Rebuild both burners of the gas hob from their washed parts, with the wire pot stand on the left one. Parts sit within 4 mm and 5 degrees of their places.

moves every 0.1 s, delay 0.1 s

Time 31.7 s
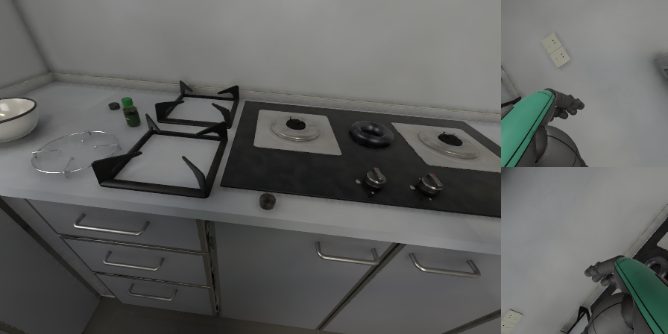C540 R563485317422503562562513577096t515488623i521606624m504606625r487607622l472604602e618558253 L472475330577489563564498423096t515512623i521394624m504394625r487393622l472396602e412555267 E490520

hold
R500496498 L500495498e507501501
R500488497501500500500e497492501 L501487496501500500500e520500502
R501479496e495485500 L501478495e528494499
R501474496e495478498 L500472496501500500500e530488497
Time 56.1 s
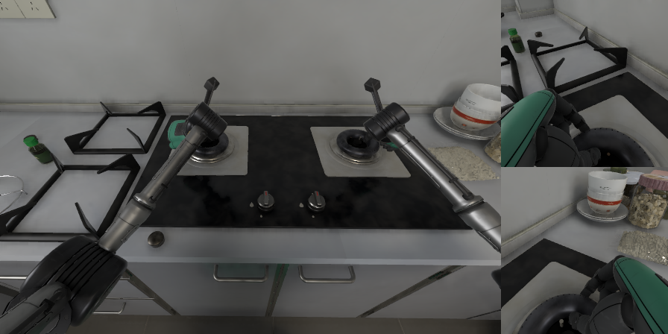C546 R591597377494584555598496517010t517531624i515567625m507545563r490543556l478542551e597574266 L455598377506584554598504483012t517473624i515437625m507455562r490457555l478458550e436583275 E500535

Rt500499500i500501500 Lt500501500i500499500
R499500500t500498500i500501500 L500501500t499501500i499499500
Rt500498500i500501500 Lt499502500i500499500
Rt499497500i500501500 L500500500t499503500i500499500
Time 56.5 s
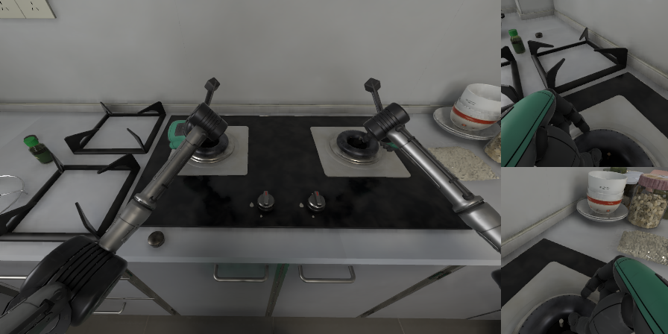C546 R591597377494584555598496517013t518529624i514570625m507545563r490543556l478542551e597574266 L455598377506584555598504483014t518474624i515434626m507455562r490457555l478459550e436583275 E500535

R500494500t498490500i500506500m500499504r500498504l501498502 L500494500t498507500i500493500m500501504r500501504l501501503
R500485500t497489500m500499506r500499503l500499503 L500485500t497507500m500502507l500501503
R500474500t498494500i501503500m500500506r500498507l501498506 L500475500t498503500i500496500m500502508r500502507l501502506
R500466500t499500500i501499500m500500506l500499504e503488507 L500467500t499499500m500500506r500501504l500501503
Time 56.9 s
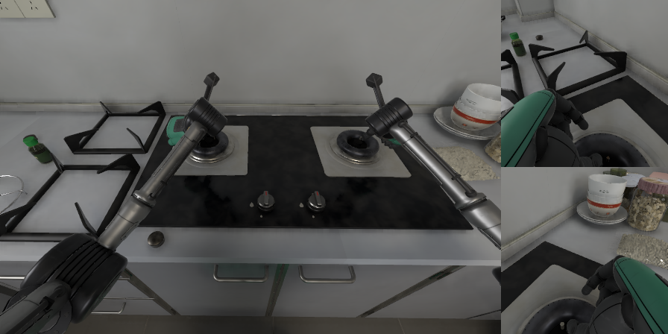C546 R591593377494584554598496517025t516520624i514575625m507544568r490542559l478541553e597573267 L455594377506584554598504483023t515481624i515428626m507457568r490458559l478460553e436582276 E500535

R500465500i500497500m500499505r500500504e503487508 L500466500m500499505
R500470500t500502500i500497500r500500502l500500502 L500470500t500498500m500500502r500500502l500500502
R500481500m500500502r500500502 L500481500m500499502
R500491501 L500491500r500500502
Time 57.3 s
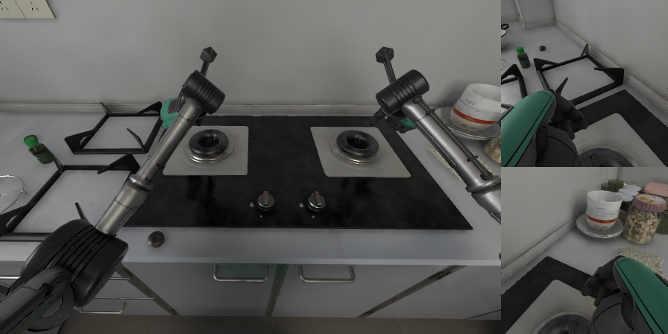C546 R591580377494584555598496517021t515521624i515572625m507543573r490541564l478540558e598569270 L455581377506584554598504483021t515479624i515428626m507457573r490459563l478461557e437578279 E500535

Rr500499501l500500501 Lr500500502l501500502
R500500500500500499500
R500500499r500500501
hold
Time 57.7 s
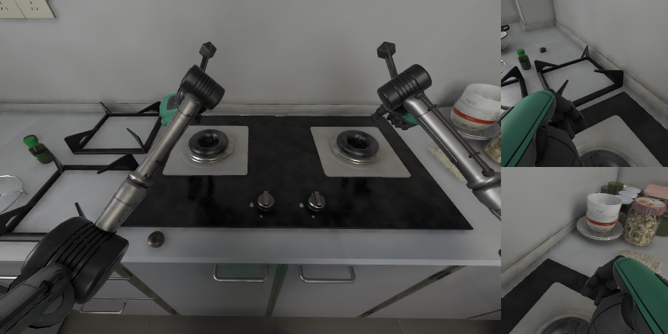C546 R591578377494584554598495517021t515522624i515572625m507544574r490540566l478540559e598568270 L455580377506584554598504483021t515478624i515428626m507456574r490459565l479461559e437578280 E500535

Rl501499501 Lt500501500i500499500
Lt500508501i500490501
Lt500520502i500478501
Lt500528500i500473499
Lt500525497i500478496
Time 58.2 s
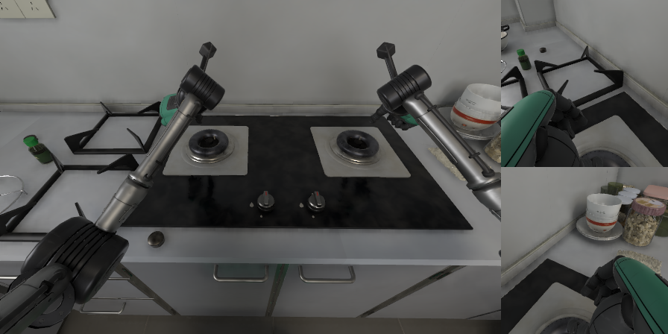C546 R591578377494584554598495517021t515522624i515572625m507544574r490540566l479539560e598568270 L455580377506584554598504483036t515487626i515416627m507456574r490459566l479461559e437578280 E500535

hold
hold
hold
hold
